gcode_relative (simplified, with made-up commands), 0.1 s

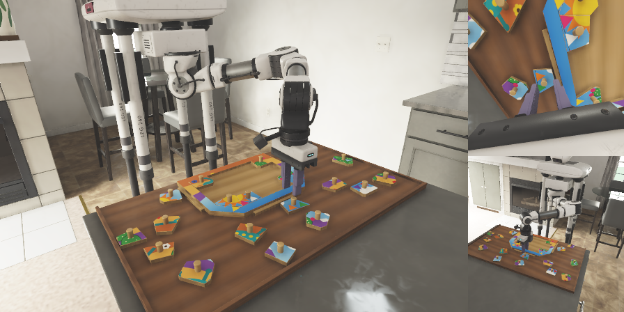R 787 2 984, -1 0 -100, -100 8 1, 29. Base. Camera 1248 -471 1358, -76 51 -40, 57 82 -4

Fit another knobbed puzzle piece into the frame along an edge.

G91 G1 X0.3 Y0.9 Z-2.2 A-0.2 B-0.2 C0.3 S29.5
